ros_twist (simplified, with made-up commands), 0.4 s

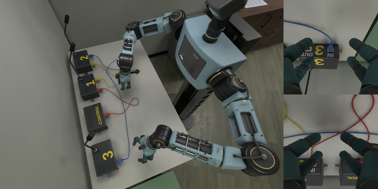R 460 -104 121, 15 0 -99, 0 100 0, 31, tips 19 -23 131, 19 23 131, -19 24 131, -19 -23 131. L 501 305 142, 38 -1 -92, 0 100 -1, 59, tips 18 38 131, 19 -38 131, -19 -39 131, -19 39 131. Base. Camera 548 380 903, -20 -43 -88, -93 36 3

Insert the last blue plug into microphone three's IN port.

finished: true
